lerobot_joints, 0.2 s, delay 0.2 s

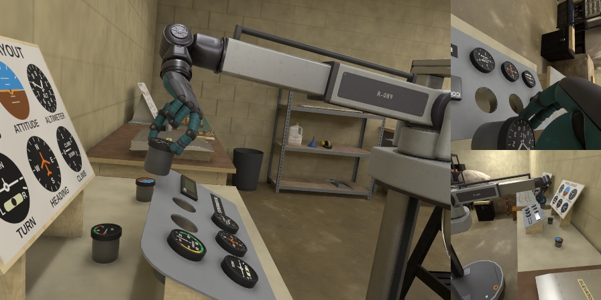R joints 15 96 239 39 -95 -140, 785 -68 249, 51 10 -85, -44 88 -16, 52, tips 16 13 123, 23 79 123, 6 79 123, -8 29 65, -17 31 57. Torso joints 669. Base. Camera 1009 572 368, -48 -86 -18, -88 47 11
{"j1.pos": 14.6, "j2.pos": 96.1, "j3.pos": 238.9, "j4.pos": 39.1, "j5.pos": -95.4, "j6.pos": -139.6, "grip.pos": 55, "thumb_x.pos": 15.9, "thumb_y.pos": 12.6, "thumb_z.pos": 122.6, "index_x.pos": 23.4, "index_y.pos": 79.2, "index_z.pos": 122.8, "middle_x.pos": 5.9, "middle_y.pos": 79.2, "middle_z.pos": 122.9, "ring_x.pos": -7.8, "ring_y.pos": 28.8, "ring_z.pos": 64.7, "little_x.pos": -17.1, "little_y.pos": 31.0, "little_z.pos": 56.8, "t1.pos": 669.2, "forward.pos": 0.0, "left.pos": 0.0, "turn_left.pos": 0.0}

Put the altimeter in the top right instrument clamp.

{"j1.pos": 9.5, "j2.pos": 94.1, "j3.pos": 161.1, "j4.pos": 33.7, "j5.pos": -92.4, "j6.pos": -156.4, "grip.pos": 39, "thumb_x.pos": 15.9, "thumb_y.pos": 42.6, "thumb_z.pos": 114.6, "index_x.pos": 22.5, "index_y.pos": 62.5, "index_z.pos": 120.3, "middle_x.pos": 5.3, "middle_y.pos": 60.6, "middle_z.pos": 118.0, "ring_x.pos": -7.8, "ring_y.pos": 28.8, "ring_z.pos": 62.7, "little_x.pos": -16.2, "little_y.pos": 30.2, "little_z.pos": 57.8, "t1.pos": 669.2, "forward.pos": 0.0, "left.pos": -0.1, "turn_left.pos": 0.0}
